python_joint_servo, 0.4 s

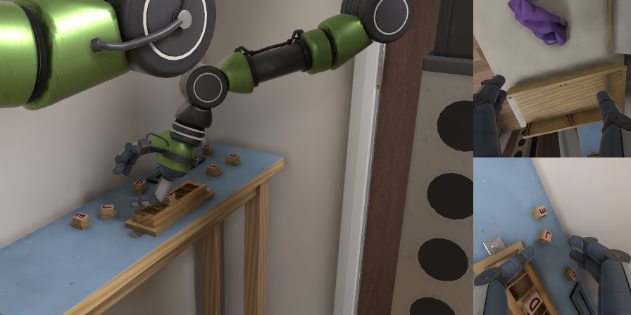R joints -48 -2 79 8 -55 51, 435 107 73, 75 19 -63, 65 -33 68, 48, tips 0 -33 146, 12 32 147, -12 32 147. L joints 77 25 73 42 -99 90, 280 727 219, 4 2 -100, 94 -33 3, 126, tips 0 75 145, 12 -74 147, -12 -74 147. Torso joints 809. Base. Camera -194 788 484, 47 -80 -37, -86 -51 0
right.servo_j([-0.844, -0.037, 1.383, 0.146, -0.965, 0.895])
right.gripper.move(0.048)
right.move_thumb(0.000, -0.033, 0.146)
right.move_index(0.012, 0.032, 0.147)
right.move_middle(-0.012, 0.032, 0.147)
left.servo_j([1.338, 0.443, 1.273, 0.738, -1.727, 1.568])
left.gripper.move(0.126)
left.move_thumb(0.000, 0.075, 0.145)
left.move_index(0.012, -0.074, 0.147)
left.move_middle(-0.012, -0.074, 0.147)
torso.move(0.809)
base.move(0.000, 0.000, 0.000)

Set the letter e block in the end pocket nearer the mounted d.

right.servo_j([-0.903, 0.197, 1.060, 0.058, -0.573, 1.704])
